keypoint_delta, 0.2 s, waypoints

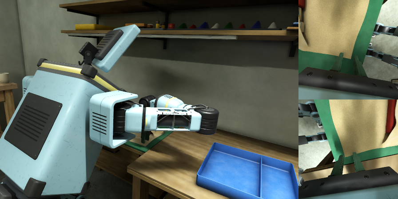R 4 479 930, -2 100 6, 54 -4 84, 28. L -198 489 1065, 7 100 0, -58 4 -82, 31. Base. Camera 513, 1 27 96, 100 -5 0

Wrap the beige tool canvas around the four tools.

R499515495501500502501500502 L499506501 B500500500
